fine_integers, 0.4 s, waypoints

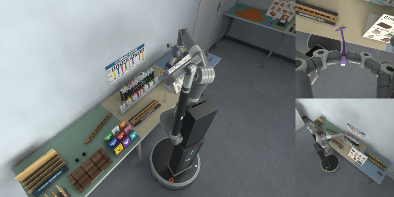R 414 -99 530, 16 10 -98, 53 -85 0, 5, tips 0 -17 158, 30 95 176, 0 11 161, -30 94 177. Base. Camera -527 623 1442, 58 -29 -76, -45 -89 0
41392,-9910,52990,-29554,-8476,-2787,519,0,-1728,15815,3034,9464,17632,0,1121,16093,-3034,9395,17656,0,0,0

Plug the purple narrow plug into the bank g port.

46644,-9523,43604,-29089,-8918,-5740,0,0,-772,15261,3034,9454,17640,0,-329,15247,-3034,9493,17656,5,3,0
